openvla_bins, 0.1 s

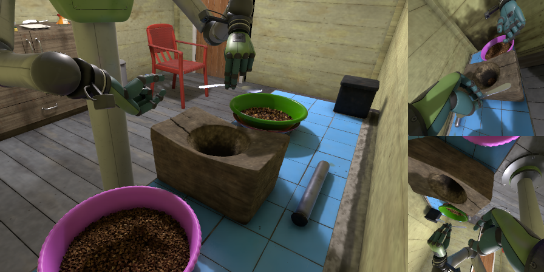R -101 -115 598, 70 -48 52, -1 73 69, 12, tips 15 27 124, 15 65 125, 6 44 74, -10 40 66, -21 39 60. L 74 -145 714, -4 92 40, 5 -40 92, 3, tips 15 -36 124, 24 -54 126, 7 -55 125, -10 -42 56, -22 -42 51. Camera 448, 4 -87 -48

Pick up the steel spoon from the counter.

128 128 128 128 128 128 33 128 128 128 128 128 128 128 128 128 128 128 128 128 128 128 126 125 128 128 116 121 0 128 128 128 128 128 128 128 128 128 128 128 128 128 128 128
